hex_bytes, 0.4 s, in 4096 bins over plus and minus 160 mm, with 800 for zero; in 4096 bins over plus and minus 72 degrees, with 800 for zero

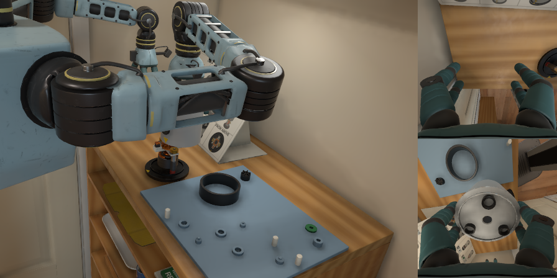R -28 354 893, 0 100 -1, -93 -1 -36, 92, tips 19 -54 131, 19 54 132, -19 55 132, -19 -54 132. L -170 417 1191, 0 100 0, 52 0 -85, 91, tips 18 53 131, 19 -54 131, -19 -53 131, -19 53 131. Base. Camera 577, 5 44 90, 99 -10 0

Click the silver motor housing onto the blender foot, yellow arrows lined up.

5F58B67D38038079354F080080080080D80180680D7FD80380D8008067FD7F68028008008002FA800800800800800800800800800800800800800800800
